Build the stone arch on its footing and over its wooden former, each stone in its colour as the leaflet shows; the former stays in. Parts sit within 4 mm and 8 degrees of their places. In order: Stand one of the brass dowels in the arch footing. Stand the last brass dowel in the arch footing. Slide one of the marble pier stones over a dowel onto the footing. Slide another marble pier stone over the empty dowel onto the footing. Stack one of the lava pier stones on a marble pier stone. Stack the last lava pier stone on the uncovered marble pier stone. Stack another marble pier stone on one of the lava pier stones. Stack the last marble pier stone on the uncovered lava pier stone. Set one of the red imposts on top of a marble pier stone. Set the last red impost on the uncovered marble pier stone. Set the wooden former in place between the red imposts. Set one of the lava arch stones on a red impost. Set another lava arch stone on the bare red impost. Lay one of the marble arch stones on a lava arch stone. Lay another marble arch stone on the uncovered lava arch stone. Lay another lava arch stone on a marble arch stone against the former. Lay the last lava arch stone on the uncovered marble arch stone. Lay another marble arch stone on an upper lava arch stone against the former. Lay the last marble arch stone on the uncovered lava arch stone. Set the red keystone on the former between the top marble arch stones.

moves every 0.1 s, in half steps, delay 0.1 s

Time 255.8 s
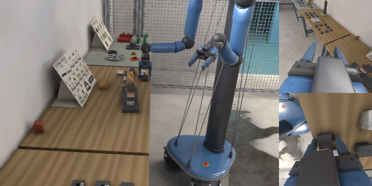C526 R514700722500600500400500504062e592634741 L569614555440538429424500564062e648634649

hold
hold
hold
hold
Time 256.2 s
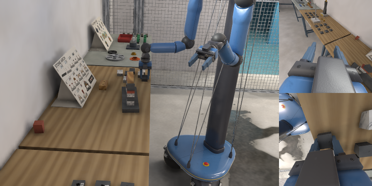C526 R515700722500600500400500504044e592634741 L569614555440538429424500564062e648634649

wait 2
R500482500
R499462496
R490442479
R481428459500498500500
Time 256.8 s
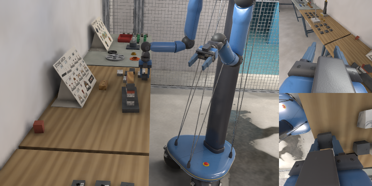C526 R514696722500600500400500504043e592634741 L569614555440538429424500564062e648634649

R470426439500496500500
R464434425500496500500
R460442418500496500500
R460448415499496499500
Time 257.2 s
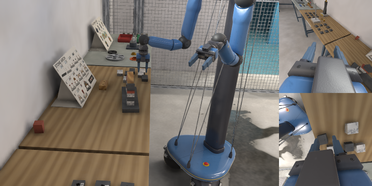C526 R509681710499600500400499502041e583633737 L569614555440538429423500564062e648634649

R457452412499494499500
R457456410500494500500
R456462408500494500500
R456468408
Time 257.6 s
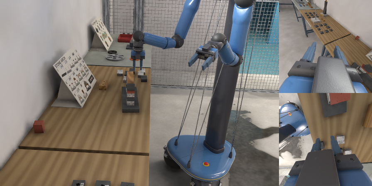C526 R499671690500600500400500498035e568628727 L569614555440538429423500564062e648634649

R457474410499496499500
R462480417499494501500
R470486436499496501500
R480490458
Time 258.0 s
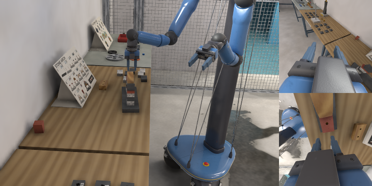C526 R490665670500600501400500494035e555620714 L569614555440538429423500564062e648634649

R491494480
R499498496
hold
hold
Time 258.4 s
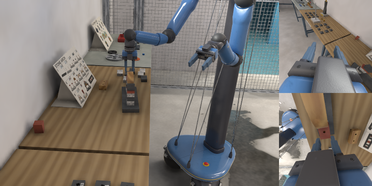C526 R487664664500600500400500493035e552616710 L569614555440538429423500564062e648634649

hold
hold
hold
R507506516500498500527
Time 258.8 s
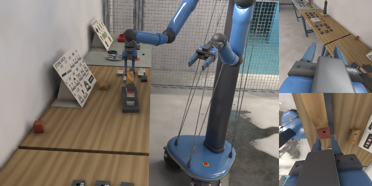C526 R487664665500600500400500494035e552616710 L569614555440538429423500564062e648634649

R514514534
R524524555500500500500
R533532572
R540538585
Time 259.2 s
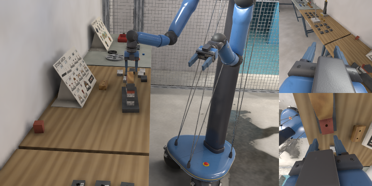C526 R491668674500600500400500493061e556620715 L569614555440538429424500564062e648634649

R541540589
R541542589
R541542589
R541542592
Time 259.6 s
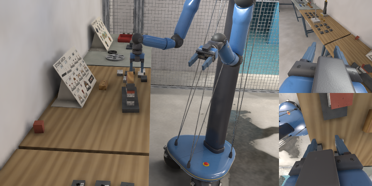C526 R500677693500600500400500493062e569629728 L569614555440538429424500564062e648634649

R540540590
R540538585
R536536578
R528528559500502500500
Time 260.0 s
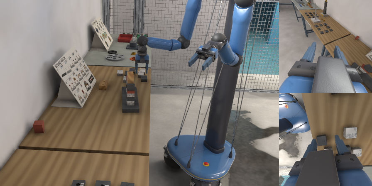C526 R509686713500600500400500493062e583633737 L569614555440538429424500564062e648634649

R519518538
R509510520
hold
hold
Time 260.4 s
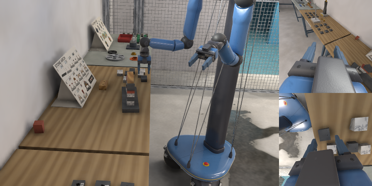C526 R512689720500600499400500494062e590634740 L569614555440538429424500564062e648634649

hold
hold
R503510500
R506522500
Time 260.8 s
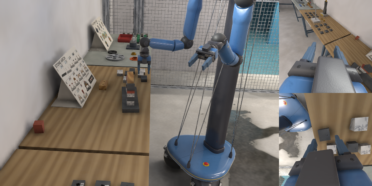C526 R512689720500600500400500494062e590634740 L569614555440538429424500564062e648634649

R506536500
R503542500
R501538499
R500526500
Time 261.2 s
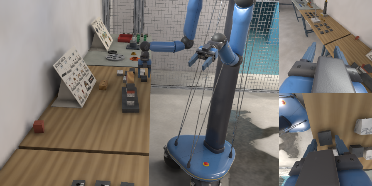C526 R513698720500600500400500494062e590634740 L569614555440538429424500564062e648634649

R500514500
hold
hold
R501498501500500500473
hold
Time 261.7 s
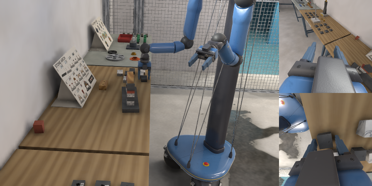C526 R513700720500600500400500494062e590634740 L569614555440538429424500564062e648634649

R500500500
hold
hold
hold
